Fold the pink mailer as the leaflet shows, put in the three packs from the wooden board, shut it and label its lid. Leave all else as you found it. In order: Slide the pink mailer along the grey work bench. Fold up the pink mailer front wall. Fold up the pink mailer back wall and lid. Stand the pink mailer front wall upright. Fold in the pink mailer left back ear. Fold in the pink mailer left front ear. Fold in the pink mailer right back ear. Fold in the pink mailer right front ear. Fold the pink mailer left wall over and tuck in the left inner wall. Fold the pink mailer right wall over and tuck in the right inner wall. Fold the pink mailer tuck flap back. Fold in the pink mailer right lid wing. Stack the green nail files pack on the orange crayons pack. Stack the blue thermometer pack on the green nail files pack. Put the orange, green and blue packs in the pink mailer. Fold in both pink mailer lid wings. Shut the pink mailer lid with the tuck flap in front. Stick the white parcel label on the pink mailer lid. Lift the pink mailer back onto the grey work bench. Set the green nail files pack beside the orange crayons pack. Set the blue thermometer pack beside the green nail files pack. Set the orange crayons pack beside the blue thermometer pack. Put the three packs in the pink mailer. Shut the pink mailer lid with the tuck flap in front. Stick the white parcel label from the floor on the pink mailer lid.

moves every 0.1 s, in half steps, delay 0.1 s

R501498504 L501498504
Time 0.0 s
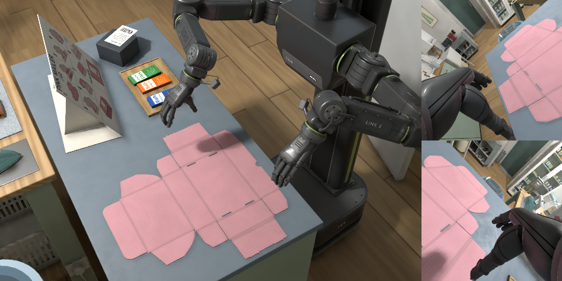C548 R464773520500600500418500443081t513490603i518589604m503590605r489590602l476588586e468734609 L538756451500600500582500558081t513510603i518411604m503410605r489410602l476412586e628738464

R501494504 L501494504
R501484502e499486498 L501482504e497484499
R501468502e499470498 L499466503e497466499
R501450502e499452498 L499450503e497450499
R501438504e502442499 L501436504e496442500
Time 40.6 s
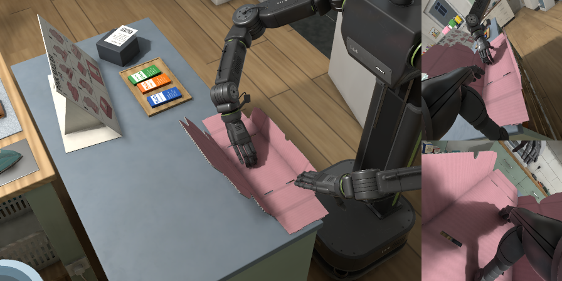C548 R511808513500600497544498410081t512468588i518610590m503611590r489611588l474606569e519747602 L560788447494600507572509431081t513531589i518390589m504389591r490389588l474395570e646721429

L439566404487514488500
L433564410488510492500
Rm501477509 L420556422492502495500
L410546440495496498500
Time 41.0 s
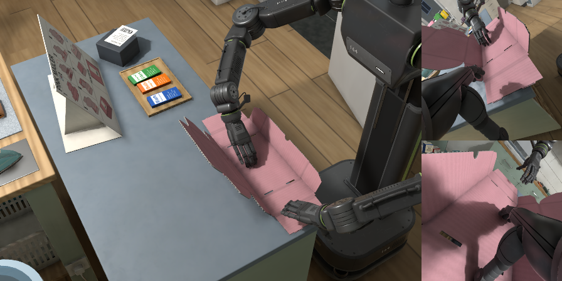C548 R511808513500600497544498410081t513468588i518610590m503611590r489611588l474606569e519747602 L549799431500600501567501426081t513531588i518390589m504389591r490389588l474395570e628727431

L413534474496494500500
Rm501476509 L425524510e422520530
L448512544498500501500
Rt498507505 L473500562498504501500
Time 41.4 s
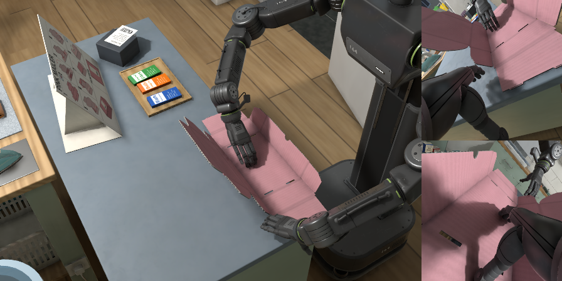C548 R510808513500600497544498410081t513468588i518610590m504611590r489611588l474606569e519747602 L536804431500600500569500428081t513531588i518390589m504389591r490389588l474395570e613731436

L506488566498506501500
L530480566
L541478572500502500500i504493496
L539480579499496498500i504491494e548460481
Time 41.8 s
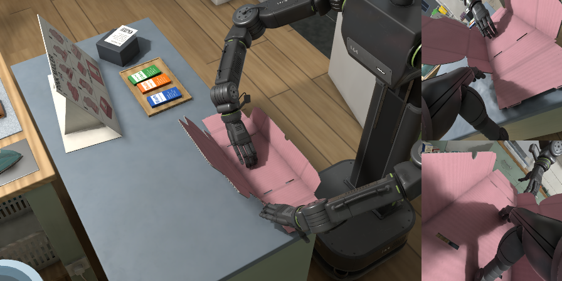C548 R511808512500600496544497410081t512469588i518610590m503607591r489611588l474606569e519748602 L540801440499600501568501427081t513531588i516394592m503389591r490389588l474395570e620728433

Rt499507506m501481508 L531482580499486498500i504493495
Rm501481508 L527486580499476498500i503496497
L519492581499468498500
Rm501481508 L509496584499464498500i502499500e496460500
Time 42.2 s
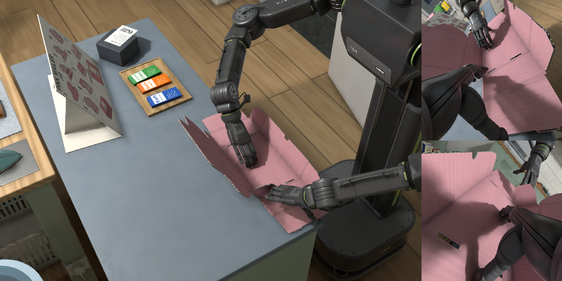C548 R511808512500600497544497410081t512469589i518610590m503608591r489611588l474606569e519747602 L545799454500600499576499435081t513531588i518387588m504389591r490389588l474395570e625720431

Rt500506505m501482508 L498502584502460499500e477460507
L488506586503462501500i501500501e461474511
Rm501483508 L479514583503468501500i500501501e461502511
Re502510493 L468516577503474501500e463536510
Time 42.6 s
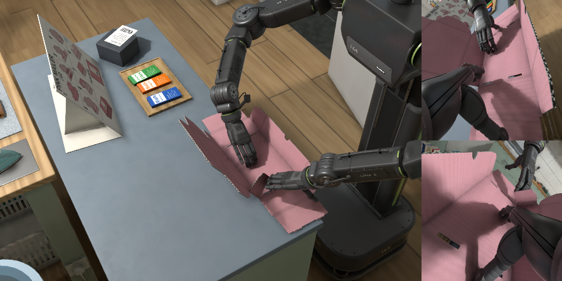C548 R511808512500600497544497410081t512469589i518610590m503609591r489611588l474606569e519747602 L544800467500600499589499454081t513531588i519388589m504389591r490389588l474395570e620715432

Rm501484508 L460520563503482501500i500501500
L460516546i499501500
Rt500506505 L470512529
Rm501485508 L484506513500498500500
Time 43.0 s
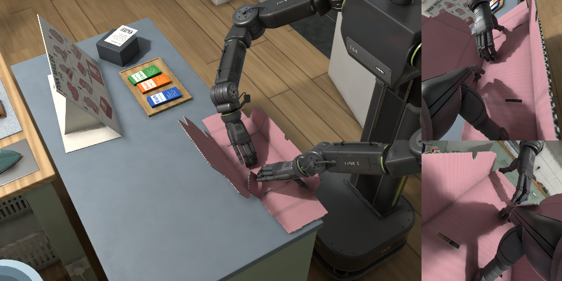C548 R511808513500600497544497410081t512469589i518610590m503609591r489611588l474606569e519748602 L539803476500600500592500461081t513531588i519389589m504390591r489390588l474395570e616720434

Lr500499499
Rt500506505m501485508 L498500501
Rm501486508
Rt501506505 Lr500499499
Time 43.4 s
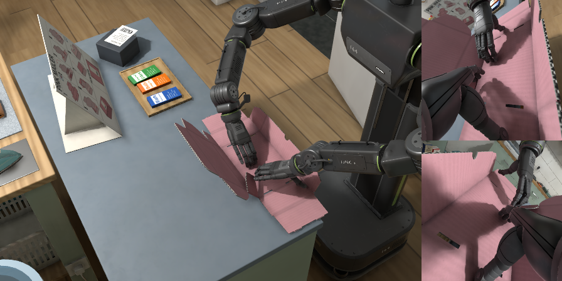C548 R511808513500600497544497410081t512469589i518610590m503609592r489611588l474606569e519748602 L537803477500600500592500461081t513531588i518389589m504390591r490389587l474395570e614722435

hold
Rm500487508 L514508492500502500500r500498500
L538518483500504500500
L555520466500512500500
Rm500487507 L560516451500518500500r500501500e559498481
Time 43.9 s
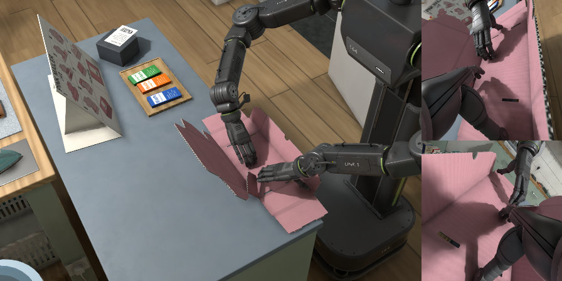C548 R510808513500600497544497410081t513469589i518610590m503609592r489611588l474606569e519748602 L543805474500600500591500459081t513531588i518389589m504390591r490387587l474395570e618722433

Rm501488507 L555506438500524500500e570504481
Rt501505504 L553498428499528498500r500501500
Rm501489506 L558490424500524500500
L568484422500518500500
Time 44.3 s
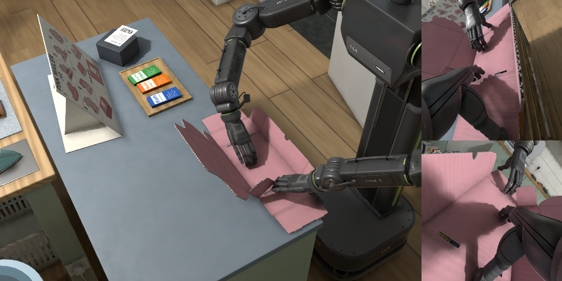C548 R510808513500600497544497410081t513469589i518610590m504609592r489611588l474606569e519747602 L552805463500600500584500446081t513531588i518389589m504390591r490389587l474395570e631723430

L588484429500504500500
Rt500504504 L608486441500488500500
Rm500490506 L615492470499474498500
L610498507499462498500
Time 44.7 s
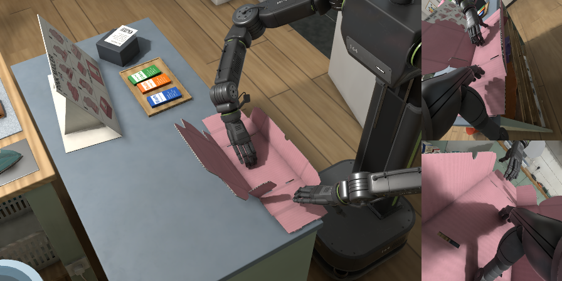C548 R511808513500600497544497410081t513469589i518610590m503609592r489611588l474606569e519747602 L569803452499600500586500449081t513531588i518389589m504390591r490389587l474395570e651722430

Rm500491505 L597504540501456497500
L585504559502452499500
Rt501504504 L562504570500458500500
Rm501492505 L531502580500470500500
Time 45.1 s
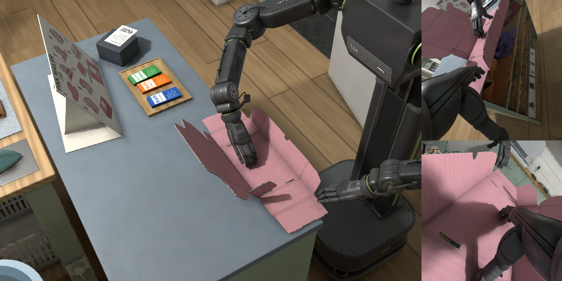C548 R511808513500600497544498410081t512469589i518610590m503609591r489611588l474606569e519747602 L585803460500600500596500473081t513531588i518389589m504390591r490389587l474395570e668723433

L490498568500484500500
Rt502504504 L457496543
Rm501492506 L432494513501502502500
L421492494501508502500
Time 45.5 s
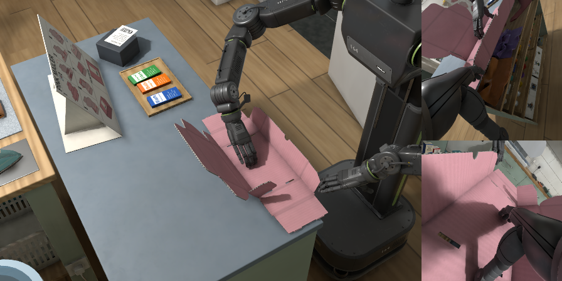C548 R511808513500600498544498410081t512469589i518610590m503609591r489611588l474606569e519747602 L583803468500600499598500481081t513531588i518389589m500392592r489389587l474395570e665725432

Rt502504503m501493505 L414492493500516500500m503497498
L412492495499518498500m502498499
Rm501493505 L416496509500524500500m501498499
L420500525500530500500
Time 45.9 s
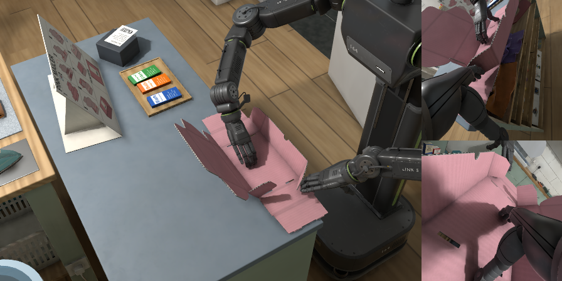C548 R510808513500600497545498410081t513469589i518610590m504610591r489611588l474606569e519747602 L567802467500600500596500471081t513531589i518389589m504390591r490389587l474395570e648724429

Rm501494506 L429506538500536500500e399486501
L439512543500542500500
L451514540498546501500m499501500e416490509
L462516534499548503500e432500512
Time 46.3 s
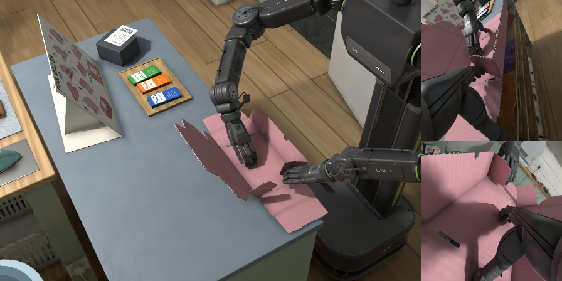C548 R510808513500600497544498410081t513469589i518610590m504610591r489611588l474606569e519747602 L557803473501600500588500452081t513531589i517390590m504389590r490389587l474395570e635723430

Rt501503503m500494505 L474514532501548502500
L484514530501548502500
L492510524500540500500
Rt501503503m500495505 Li501500500
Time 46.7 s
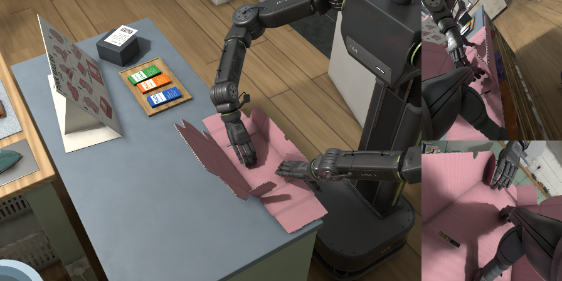C548 R510808513500600497544498410081t513469589i518610590m504610591r489611588l474606569e519747602 L553806478500600500571500430081t513531589i517390590m503390590r490389587l474395570e624723431

hold
hold
hold
hold
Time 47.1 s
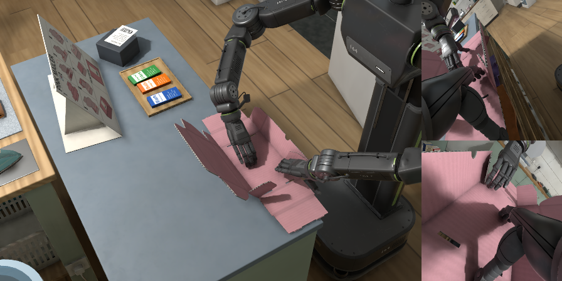C548 R510808513500600497544498410081t513469589i518610590m504610591r489611588l474606569e519747602 L553806479500600500566500425081t513531589i518390590m503390590r490389587l474395570e623724432

Li501499500
hold
Rt501502502m500496504 L499502498
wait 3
L512498476500496500500t500497503i500505503m500503503r500504503l501503504
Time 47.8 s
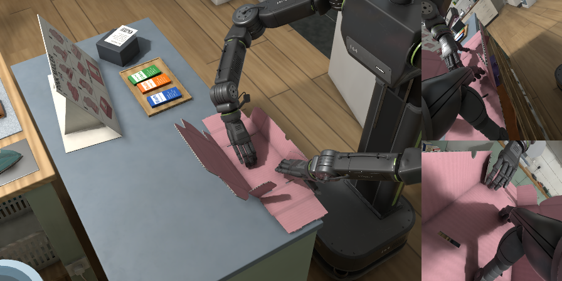C548 R510808513500600497544498410081t513469589i518610590m504610591r489611588l474606569e519747602 L553806479500600500566500425081t513531589i518389590m503390590r490389587l474395570e623725432

L524494452500490500500t500491508i500510508m500509508r500509507l502507508
L531490432500488500500t500489509i500513509m500511509r500512509l502510510
L532482428t500491507i500512509m500512509r500512508l501511510
Rm500497504 L520466436500494500500i500513508m500513508r500512507l501511509
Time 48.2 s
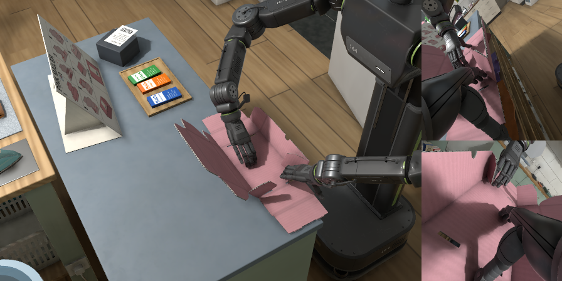C548 R510808513500600497545498410081t513469589i518610590m504610591r489611588l474606569e519747602 L556805473500600500569500428081t513524595i518398596m503397597r490397594l476401577e629725430

L508448448t500497502i500512506m500513505r500511506l501510507e536476494
Rm500497503 L493434466499500498500t500496502i500515504m500513503r500510504l501509506e520470496
Rt501502502 L479426485499502498500t500494503i500512502m500512501r500510502l500509505e504472499
L465428509499504498500t500492504i500509500m500512500r500512500l500508504e480474499
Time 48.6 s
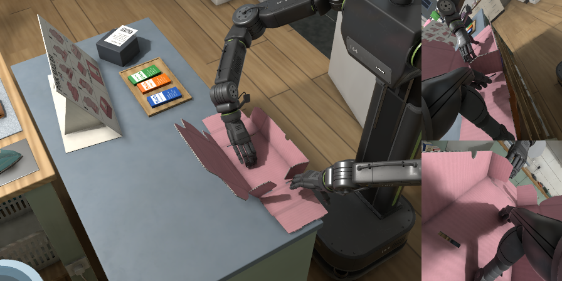C548 R510808513500600497544498410081t513469589i518610590m503610591r489611588l474606569e519747602 L558796463500600500571500429081t513516600i518417605m503415605r490413602l477416588e637721429

L452430531500506500500t500491504m500510500r500511500l500508503e461472504
L445434545500508500500t500488503i500504500m500505500r500504500l500504502e449468507
R502516506m500498504e498498494 L441436553500508500500t500489501i500504500m500503500r500504500l500503501
R500480511t501502502e493480505 L440446562500508500500t500491500l500501500
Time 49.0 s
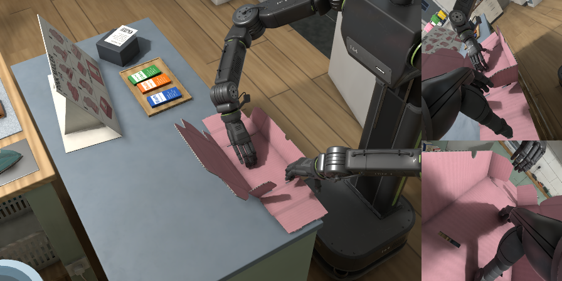C548 R510808513500600498545498410081t513469589i518610590m503610590r489611588l474606569e519748602 L550784468500600500568500427067t513504605i518424605m503426605r490423602l477424591e630715430

R496442519e491464521 L438458571500508500500t500498500
R483424550500504500500e493460554 L440476583t500489501i500507500m500504500
R472424584497510499500t500499499m500501498e498456584 L443492591500506500500t500496500i500500501m501500500
R464440611495512498500m500502497 L451520583t500493500i500503500m500502500
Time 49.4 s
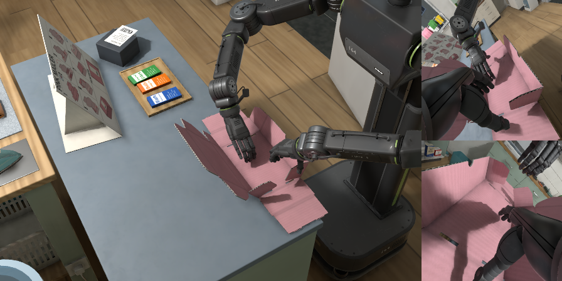C548 R508800517500600499544499410081t513471591i518610590m503608594r489611588l474606569e518741610 L539778479501600500565499424053t513495605i518430605m503429605r490426602l477425591e616711434

R458450619494514496500t499498498m500502497 L458548568501504502500t500504499i500497500m500498500
R455454621494512496500 L472576539t500501499
R454454619494514496500 L487596511501502502500
R457454620494514496500 L500606494
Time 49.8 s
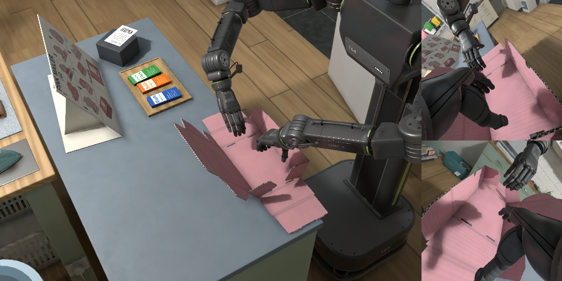C548 R501791537501600495536495407081t513469589i518610590m503610591r489611588l474606569e522736628 L532786490501600500563499423055t513495604i518428606m504427605r490426602l477425591e606717439

R461458614494512496500 L506602489
R472470582497508497500 L506586493
R485484544 L505564496
L503538497
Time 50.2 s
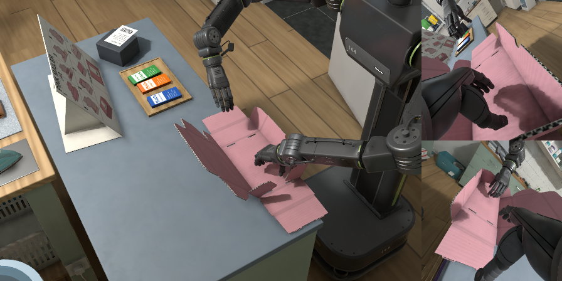C548 R495785554502600491530491405081t512469589i518610590m503610591r489611588l474606569e527733639 L532803489500600500563500422054t513494604i518427606m504427605r490426602l477425591e605727440

L503518497
hold
Lt500501501
hold
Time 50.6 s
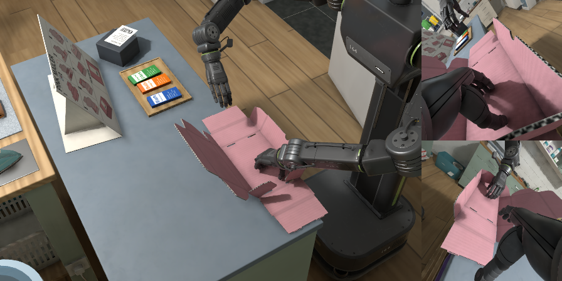C548 R495784555502600491530491405081t512469589i518610590m503610591r489611588l474606569e527733639 L532804489499600500563501422054t513494604i518427605m504427605r490426602l477425591e605727440

Li499499500
Lm499499501
Li499498500
R500500496
hold
R500500496 Lt500502500
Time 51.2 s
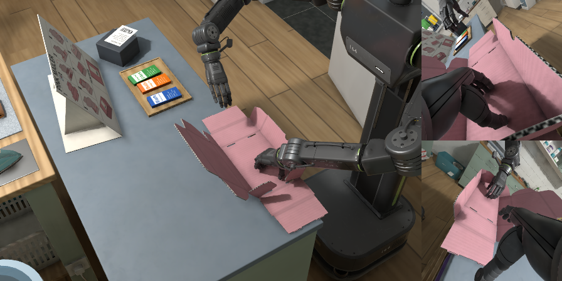C548 R495785555503600492530491405081t512469589i518610590m503610591r489611588l474606569e527733638 L532804489500600500563500422054t513494605i518428605m503427605r490426602l477425591e605727440

Lm499498501
hold
Li499497500
hold
R486516501503500501500
R456546508508500503500e485510472
R429572510512502504500
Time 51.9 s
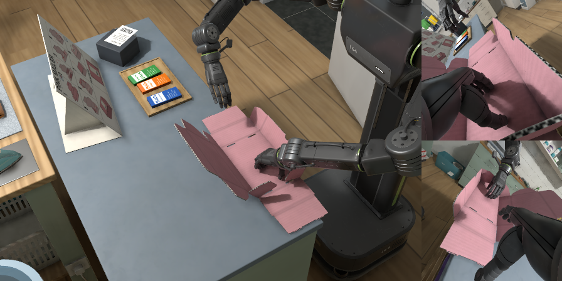C548 R494786555502600492530492405081t512469589i518610590m503610591r489611588l474606569e526734637 L532804489499600500563500422054t513494605i517427605m503427605r490426602l477425591e605727440

R410582507515504505500 Lt500503500m499498501
R405576492512506504500
R403562471508508503500
R418546450503510503500 Li500497500m499497502
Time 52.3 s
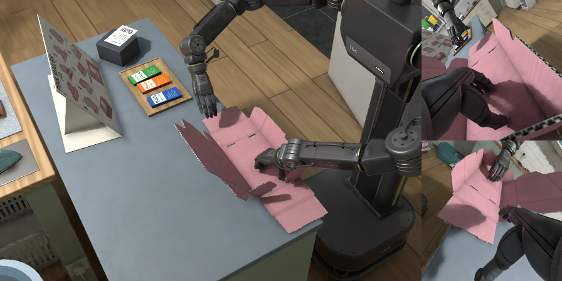C548 R479799556501600499528499404081t512469589i518610590m503610591r489611588l474606569e521739623 L532804489499600500563500422054t513494605i517427605m503427605r490426602l477425591e605727440

R447530437
R487518432
R523506437501498502500
R551496454501494502500e501494508 Lt499503500i500501500
